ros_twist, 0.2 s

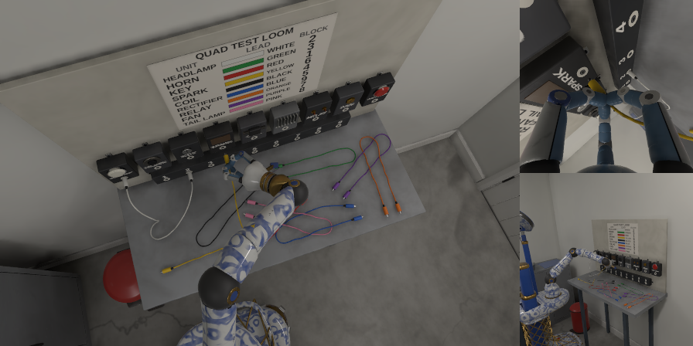R 648 -193 183, 69 60 -42, -73 55 -41, 0, tips 0 -7 131, 6 3 133, -9 2 133. Base. Camera 261 -171 1225, 30 -10 -95, -32 -95 0

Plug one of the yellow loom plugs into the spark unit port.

twist: {linear: {x: 0.001, y: 0.003, z: 0.002}, angular: {x: 0.04, y: -0.01, z: 0.00}}
gripper: {position: 0.014}
thumb: {thumb_x: 0.000, thumb_y: 0.000, thumb_z: 0.000}
index: {index_x: 0.000, index_y: 0.000, index_z: 0.000}
middle: {middle_x: 0.000, middle_y: 0.000, middle_z: 0.000}
cmd_vel: {linear: {x: 0.000, y: 0.000}, angular: {z: 0.00}}
